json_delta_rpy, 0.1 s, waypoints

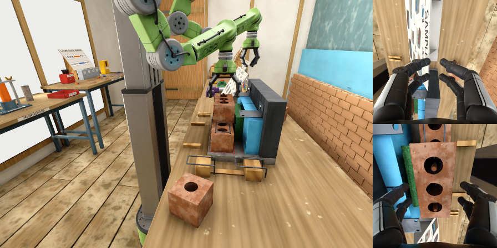R 257 -7 959, 1 -1 -100, -100 2 -1, 103, tips 18 -60 146, 18 59 147, -18 59 147, -18 -60 147. L 416 375 1049, 0 0 -100, 100 7 0, 18, tips 18 17 146, 18 -16 147, -18 -17 146, -18 17 147. Base. Camera 219 -834 1167, -16 90 -40, 99 15 -3

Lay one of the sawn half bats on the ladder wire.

{"right": {"position": {"x": -0.3, "y": 0.0, "z": 1.2}, "rotation": {"roll": 0.6, "pitch": 0.5, "yaw": 0.0}, "thumb": {"thumb_x": 0.0, "thumb_y": -1.0, "thumb_z": 0.9}, "index": {"index_x": 0.0, "index_y": -0.3, "index_z": -0.1}, "middle": {"middle_x": 0.0, "middle_y": 0.3, "middle_z": -0.1}, "ring": {"ring_x": 0.0, "ring_y": 0.0, "ring_z": -0.1}}, "left": {"position": {"x": -0.3, "y": 0.4, "z": 0.1}, "rotation": {"roll": 0.0, "pitch": 0.1, "yaw": 0.0}, "thumb": {"thumb_x": 0.0, "thumb_y": 0.1, "thumb_z": -0.2}, "index": {"index_x": 0.0, "index_y": -0.3, "index_z": 0.1}, "middle": {"middle_x": 0.0, "middle_y": 0.1, "middle_z": 0.2}, "ring": {"ring_x": 0.0, "ring_y": -0.3, "ring_z": -0.1}}, "base": {"forward": -0.3, "left": 0.0, "turn_left": 0.0}}
